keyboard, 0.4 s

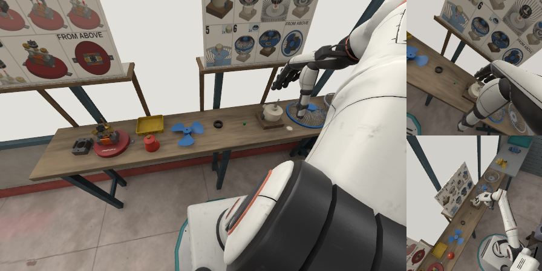R 303 320 435, 0 100 0, -16 0 99, 136, tips 21 -16 175, 30 148 177, 6 149 178, -18 150 173, -40 147 146. Base. Camera 1385, 0 77 63, 100 0 0

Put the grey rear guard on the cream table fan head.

> f9
